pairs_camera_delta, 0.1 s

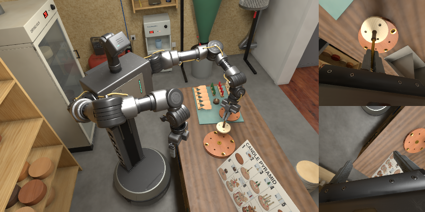R 90 183 937, 8 70 71, 48 -65 59, 110. L 437 80 1320, -18 84 51, 68 48 -55, 7. Base. Camera 1219, -8 -70 -71

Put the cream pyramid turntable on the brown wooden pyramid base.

R: position x=+0 y=+0 z=+0 | L: position x=-20 y=+38 z=-34 rotation rx=+1.1 ry=+9.5 rz=+9.6 grip=-7 | base forward=+0 left=+0 turn_left=+0.0
